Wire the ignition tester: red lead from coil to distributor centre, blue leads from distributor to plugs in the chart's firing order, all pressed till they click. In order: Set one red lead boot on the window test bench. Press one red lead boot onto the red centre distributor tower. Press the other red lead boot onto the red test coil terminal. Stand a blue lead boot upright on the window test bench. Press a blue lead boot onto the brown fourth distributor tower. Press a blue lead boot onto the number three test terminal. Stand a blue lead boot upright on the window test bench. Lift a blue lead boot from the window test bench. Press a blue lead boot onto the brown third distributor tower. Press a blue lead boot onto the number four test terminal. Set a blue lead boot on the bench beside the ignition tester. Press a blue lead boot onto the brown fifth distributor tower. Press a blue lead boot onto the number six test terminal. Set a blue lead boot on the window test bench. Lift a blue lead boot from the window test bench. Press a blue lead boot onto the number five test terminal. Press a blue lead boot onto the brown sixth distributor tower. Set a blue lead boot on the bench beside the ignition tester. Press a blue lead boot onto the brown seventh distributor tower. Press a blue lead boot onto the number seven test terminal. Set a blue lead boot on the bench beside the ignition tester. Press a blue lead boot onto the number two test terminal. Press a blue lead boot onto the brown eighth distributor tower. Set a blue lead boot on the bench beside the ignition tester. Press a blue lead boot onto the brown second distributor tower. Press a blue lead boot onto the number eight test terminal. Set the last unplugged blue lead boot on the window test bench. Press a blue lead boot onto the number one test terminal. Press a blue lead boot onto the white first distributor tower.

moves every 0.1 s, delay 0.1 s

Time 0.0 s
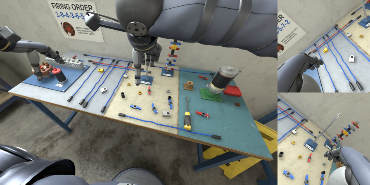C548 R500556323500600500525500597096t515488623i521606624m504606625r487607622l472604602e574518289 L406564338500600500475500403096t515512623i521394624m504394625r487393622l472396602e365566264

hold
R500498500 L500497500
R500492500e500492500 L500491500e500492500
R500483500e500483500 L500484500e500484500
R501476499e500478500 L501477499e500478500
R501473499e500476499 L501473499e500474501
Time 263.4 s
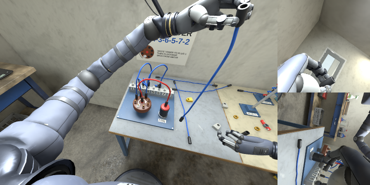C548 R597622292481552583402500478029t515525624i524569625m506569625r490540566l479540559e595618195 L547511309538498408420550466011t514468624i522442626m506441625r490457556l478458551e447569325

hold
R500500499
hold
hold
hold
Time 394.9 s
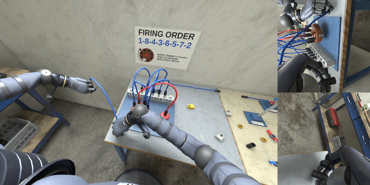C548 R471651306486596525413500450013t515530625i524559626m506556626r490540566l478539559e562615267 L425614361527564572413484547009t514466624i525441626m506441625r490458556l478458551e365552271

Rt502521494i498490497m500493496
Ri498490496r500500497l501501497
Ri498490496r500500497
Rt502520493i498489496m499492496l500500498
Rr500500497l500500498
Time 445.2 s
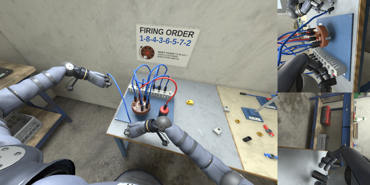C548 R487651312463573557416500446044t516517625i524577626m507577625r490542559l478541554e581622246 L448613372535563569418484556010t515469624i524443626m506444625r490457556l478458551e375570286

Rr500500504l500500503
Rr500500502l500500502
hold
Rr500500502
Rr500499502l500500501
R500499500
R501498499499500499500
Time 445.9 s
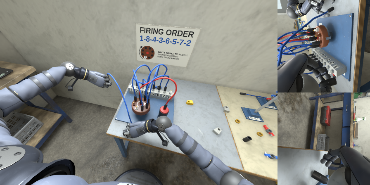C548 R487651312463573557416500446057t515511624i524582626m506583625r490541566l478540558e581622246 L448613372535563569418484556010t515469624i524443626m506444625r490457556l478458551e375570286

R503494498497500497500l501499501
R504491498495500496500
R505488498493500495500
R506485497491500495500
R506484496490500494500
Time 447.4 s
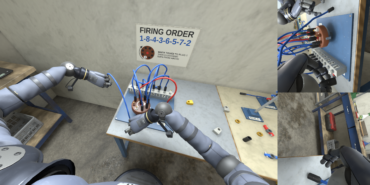C548 R491642309477591534415498447044t515517625i524576626m506576625r490540566l479539560e578616260 L448613372535563569418484556010t515469624i524443626m506444625r490457556l478458551e375570286

R492515508493501499500t500503500i500496500m500496500
R493514509496500499500m500495500
R494511508498500500500m500496500
R496507506t500506499i500496499m500497499
R498503503500500500500t501514497i499493498m500494498r500500497l500500498
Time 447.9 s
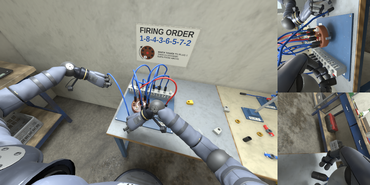C548 R488650313478594525415494448036t515521625i524571626m506572625r490540566l479539560e572616263 L448613372535563569418484556010t515469624i524443626m506444625r490457556l478458551e375570286

Rt500501500i500501500m500500501r499500500l500501500
Ri500503501m500502501l500500501
R500500499l500500501
Rm500501500r500500501
hold
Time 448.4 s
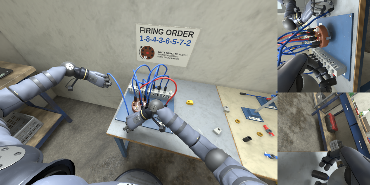C548 R487650313479594525415495448033t515523624i523571626m506571625r490540566l479539560e572616263 L448613372535563569418484556010t515469624i524443626m506444625r490457556l478458551e375570286

Rt500506500i500494500m500495500
Rt500506500
Ri500493500m500495500
Rt500504500i500493500m500495500
Rt500504500i500493500m500495500
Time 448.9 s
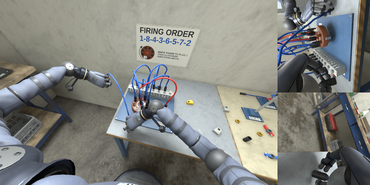C548 R487650313479594525415495448019t515530624i523562626m506565625r490540566l479539560e572616263 L448613372535563569418484556010t515469624i524443626m506444625r490457556l478458551e375570286

Rt500504500i500493499m500495500
Rt500505500i500493499m500495500
Rt500499500i500498500m500495500
Rm500495500
Rm500495499
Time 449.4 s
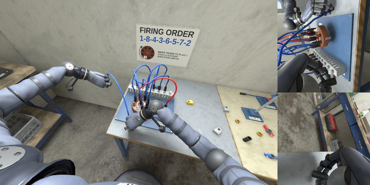C548 R487650313479594525415494448014t515530625i524558626m506558626r490540566l479539560e572616263 L448613372535563569418484556010t515469624i524443626m506444625r490457556l478458551e375570286

Rt500503499i500497499m500499499
Rt501510497i499494498m500497498r500500499l500500499
Rt501517495i499492497m500495497r500500497l501500497
Rt502520494i498490497m499493497
R500500500r500500497
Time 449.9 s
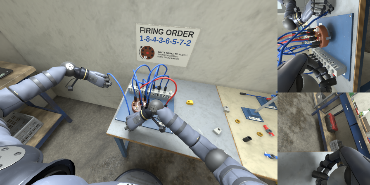C548 R487650313479594525415495448010t515531624i524557626m506557625r490540564l479539557e572616263 L448613372535563569418484556010t515469624i524443626m506444625r490457556l478458551e375570286

Rr500500497l501500497
Ri498490496
Rt502519494m500492496r500500497
Rr500501497l500500498
hold
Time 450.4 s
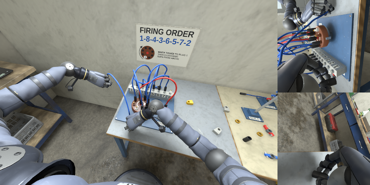C548 R487650313479594525415495448010t515532624i524557626m506556625r490540560l479539554e572616263 L448613372535563569418484556010t515469624i524443626m506444625r490457556l478458551e375570286

Rr500501497l500501498
hold
hold
Rr500501499l500501499
hold
hold
Rr499501499l500501499
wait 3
R501493500 L502498498500502499500
R503484500e501499500 L503497495500504499500
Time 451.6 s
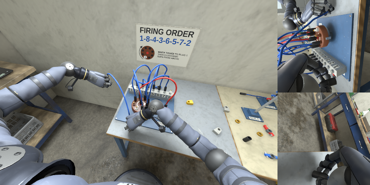C548 R487650313479594525415495448010t515532624i524557626m506556625r490542556l478542551e572615263 L448613372535563569419484556010t515469624i524443626m506444625r490457556l478458551e375570286

R506475499501500500500e505497501 L505494492499506499500
R510469497502501501500 L507491489499509499500
R516462497503501501500 L509488487500511498500
R521457496504500501500 L511486485499513497500
R527457495505500502500 L511483483499513497500
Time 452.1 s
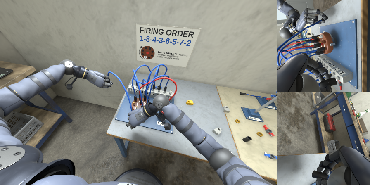C548 R493634313478593529414496449010t515532624i524557626m506556625r490542556l478542551e579612264 L452609366547562562428487568010t515469624i524443626m506444625r490457555l478458551e376570287

R532460495506501502500 L511482483499513498500
R537463496507501502500 L512482483499512498500
R539465498507500502500 L514481483499512497500
R540467501508499503500 L516480482499511496500e503497506
R541468505508499503500 L517480482499511496500
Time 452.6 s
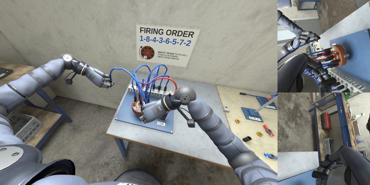C548 R511613311474588541414499449010t515532624i524557626m506556625r490542556l478542551e595606260 L459599356563560548445491583010t515469624i524443626m506444625r490457555l478458551e377570289

R541469508508498503500 L517480481499510497500
R541469511509498503500 L517479481499510497500
R541470514508499503500 L516478483498510497500
R541470516507499502500 L514477484498511497500
R541472517506500501500 L511476485498511498500
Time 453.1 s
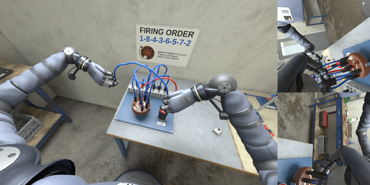C548 R533596317468579553416502447010t515532624i524557626m506556625r490542556l478542551e607598256 L468587346575558534461496592010t515469624i524443626m506444626r490457555l478458551e380570293

R540474518506501501500 L508478487497510499500
R538480520505502501500 L507483489497510500500
R535488523504503501500 L507492491498509500500
R530501526503502501500 L508503494498508501500
R524512528502502500500 L508512497498507501500e508504507
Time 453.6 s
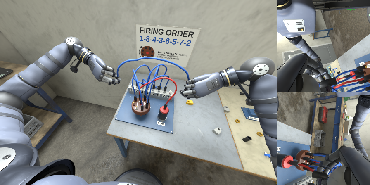C548 R554585328468573561414505449010t514532624i524556626m506556625r490542556l478542551e612592256 L473579339580558517479500598010t515469624i524443626m506444626r490457555l478458551e385571299

R516523529 L509522499499505500500e507506505
R510531530501501500500 L509529500500503500500
R504535529 L509532501500502500500
R500535528 L509531503
R497533528 L510530503500501500500
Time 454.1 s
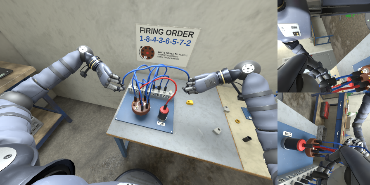C548 R560600344468572562414505450010t514532624i524556626m506556625r490542556l478542551e606595260 L478593339580559511486502599010t515469624i524443626m506444626r490457555l478458551e389576301

R495530528 L511529502
R494525527 L512527502
R493521526 L512525502e508508503
R492517525 L512523502
R492515523 L511521501500501500500
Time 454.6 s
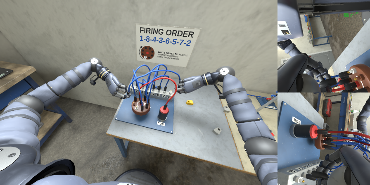C548 R557614359468572562414505450010t514532624i524556626m506556625r490542556l478542551e597595270 L484608340580559510486502599010t515469624i524443626m506444626r490457555l478458551e394582302

R492511520 L510518501
R493509516 L508514501
R495506511 L506510501
R497504507 L504507500
R499501504 L503503500
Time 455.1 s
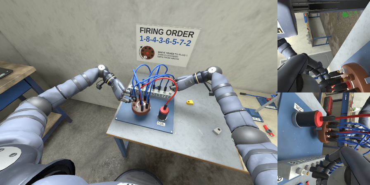C548 R554620367468572562413505450010t514532624i524556626m506556625r490542556l478542551e591592276 L488616341580559509487502599010t515468624i524443626m506444626r490457555l478458551e398586303

hold
hold
hold
R500501500 L500501500500500501500
R499502501 L500503500501500503500
R499504501 L500505500501500504500
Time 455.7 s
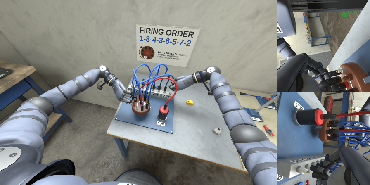C548 R553620368469571563413506450010t514532624i524556626m506556625r490542556l478542551e591592276 L489617341579560510487501599010t515468624i524443626m506444626r490457555l478458551e398586304

R499506501501500501500 L499506501501499505500
R499507501 L500507501501499504500
R499507501 L500508500
R500508500 L500509500500500501500
R500509500 L500509500
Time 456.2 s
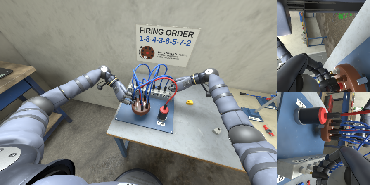C548 R553624369468571563413505450010t514532624i524556625m506556625r490542556l478542551e590594276 L489621341576564511486499599010t514468624i524443626m506444626r490457555l478458551e399586304

R500508500 L500509500
R500506501 L500509500
R500504501 L500509501t505482495
hold
hold
